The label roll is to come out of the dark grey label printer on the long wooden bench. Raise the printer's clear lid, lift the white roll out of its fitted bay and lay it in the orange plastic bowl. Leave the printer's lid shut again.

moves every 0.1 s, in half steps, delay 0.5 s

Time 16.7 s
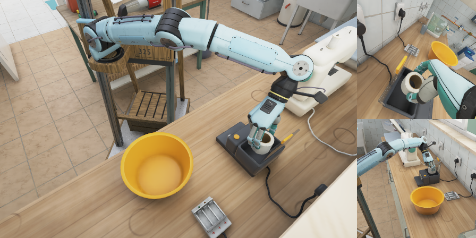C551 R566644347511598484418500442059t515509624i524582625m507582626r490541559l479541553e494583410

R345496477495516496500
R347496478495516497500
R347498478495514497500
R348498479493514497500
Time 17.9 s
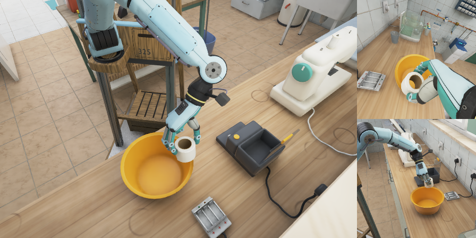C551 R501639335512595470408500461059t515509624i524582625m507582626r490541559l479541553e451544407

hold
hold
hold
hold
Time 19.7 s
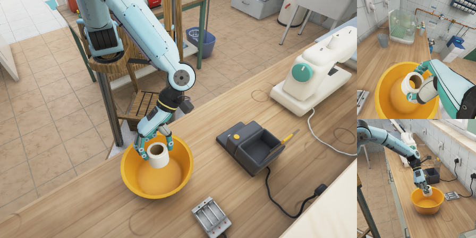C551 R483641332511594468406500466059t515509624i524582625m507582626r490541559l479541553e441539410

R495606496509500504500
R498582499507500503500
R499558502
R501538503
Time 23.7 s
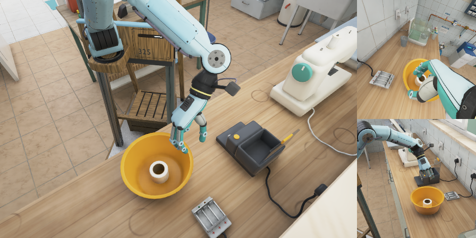C551 R515629333520593470415501447042t515518624i524575625m507575625r490540566l479539559e452543409

R644478513486476491500t500504500i500495500m500495500
R638484512490482493500t500501500i500498500m500499500
R613490509492486494500t500506498i499497499m500498499r500500498l500500498
R582494508t499501500i500498500m500498500r500500501l500499500
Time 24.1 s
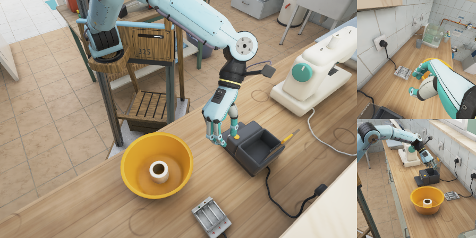C551 R539624334530590467424501435026t515527624i524568625m507568625r490540566l479539559e461548409

R547496504t500502500i500498500m500498500r500500499l500499500
R522496504t500503499i500498499m500497499r500501498l500500498
R507496503498498499500t500499500i500499500m499500500r500500501l500501501
R501498503i500501500r500500501
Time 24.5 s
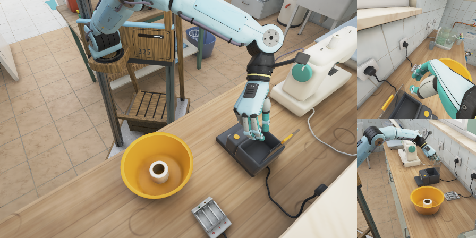C551 R562621336537587466432500427019t516531624i524564625m507564625r490540566l479539559e473557409

Rm500501501
hold
hold
hold
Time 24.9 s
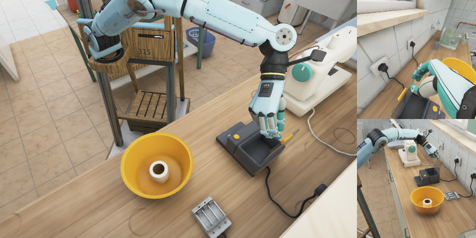C551 R568621336539586466433500425013t515534623i523561625m506562624r490541564l478539558e477560410

hold
R495496502
hold
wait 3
R511498496
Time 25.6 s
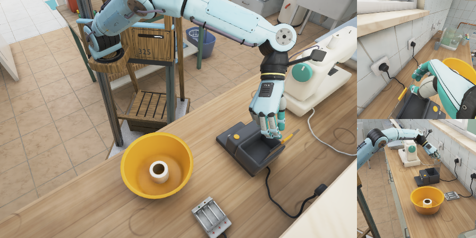C551 R568621336539586466434500425017t515531624i524563625m506563625r490540566l478539560e477560410

R524500491498498499500
R549506481
R566510474497496496500
R571524472497496496500
R563538479495496496500
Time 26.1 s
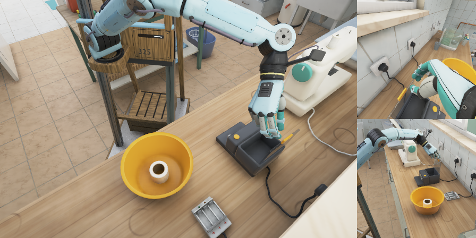C551 R568621336539586466434500425017t515531624i524563625m506563625r490540566l478539560e477560409

R533546500
R501546525
R472530551502506501500
R455516567506512505500e477448520
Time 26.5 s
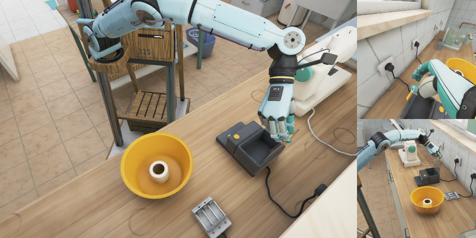C551 R577623332540585466435500424017t515531624i524563625m506563625r490540566l478539560e484570409

R448514577509518509500
R444520580512522512500
R446532576514526513500
R449544571515528514500
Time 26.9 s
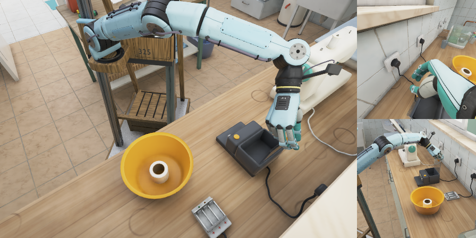C551 R580629333541584465436500423017t515531624i524563625m506563625r490540566l478539560e488575408

R457558564515526514500
R461568554514524513500
R470566544511516510500
R478560532506510505500
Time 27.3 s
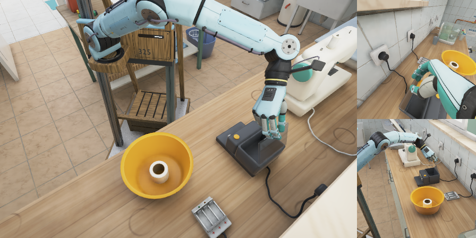C551 R573633344535587465429500430017t515531624i524563625m506563625r490540566l478539560e485567412

R485548522
R490538513
R491528509
R495518506
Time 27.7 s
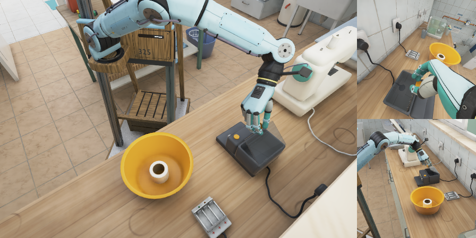C551 R565643354523592468419500441017t515531624i524563625m506563625r490540566l478539560e486568413

R496512505
R498508504
R498506504
hold
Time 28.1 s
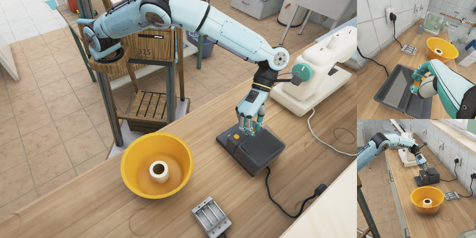C551 R563650357522593469418500443017t515531624i524563625m506563625r490540566l478539560e487569412

R496502503
R497502501
R497502501
R499502502
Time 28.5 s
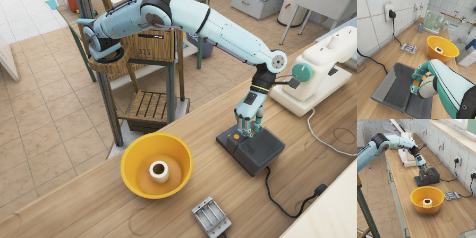C551 R563653357521593469418500443017t515531624i524563625m506563625r490540566l478539560e487570412

R499502502
hold
hold
R495484506t500497500i500502500m500503500
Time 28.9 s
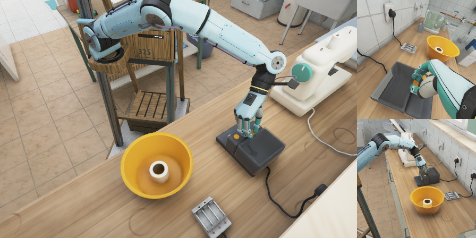C551 R563653357521593469418500443017t515531624i524563625m506563625r490540566l478539560e487571412

R493462510
R485426522t500494500i500506500m500506500
R478396532502500501500t500492500i500508500m500508500
R469380543503500504500t500490500i500510500m500510500
R465380550505500504500t500489500i500511500m500511500
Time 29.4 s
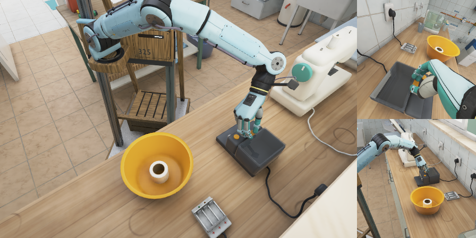C551 R563654357521593469418500443017t515531624i524563625m506563625r490540566l478539560e487571412

R468402544t500489500i500511500m500511500
R475428535504500502500t500488500i500511500m500511500
R483456521t500488500i500511500m500511500
Rt500488500i500511500m500511500
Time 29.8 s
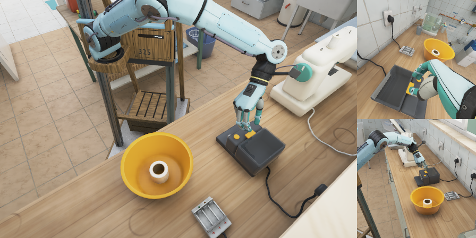C551 R560640362521593470418500442035t515522624i524571625m506572625r490540566l478539560e483562414

Rt500489500i500512500m500511500
R498496504t500489500i500511500m500511500
Rt500489500i500511500m500511500
Rt500490499m500510500
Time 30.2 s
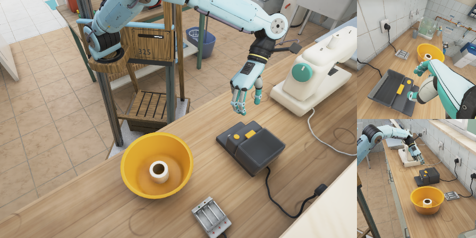C551 R556628367520594472418500442062t515508624i524585625m507586625r490540566l478539560e477554418

Ri500506499
hold
hold
R501498503
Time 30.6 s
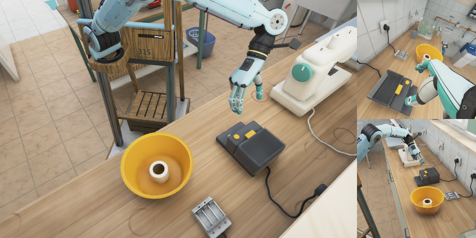C551 R555627368520594472418500443087t515496624i524598625m507598625r490540566l478539560e477553418

hold
hold
hold
hold
hold
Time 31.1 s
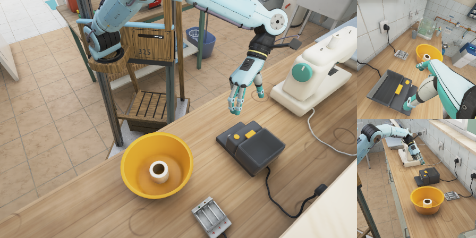C551 R555627368520594472418500443096t515488623i524606624m507606625r490540566l478539560e477553418

hold
hold
hold
hold
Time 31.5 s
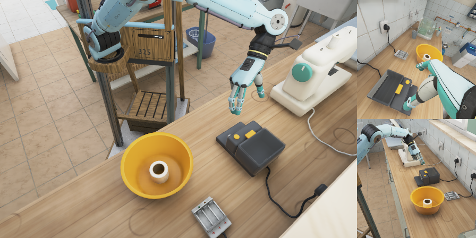C551 R556627368520594472418500443096t515488623i524606624m507606625r490540566l478539560e477553418

hold
hold
hold
hold
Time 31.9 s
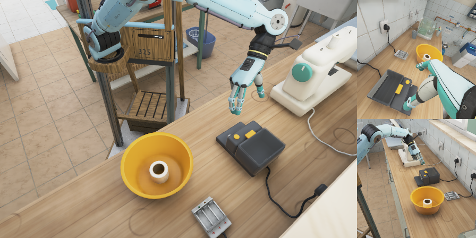C551 R556627368520594472418500443096t515488623i524606624m507606625r490540566l478539560e477553418

done
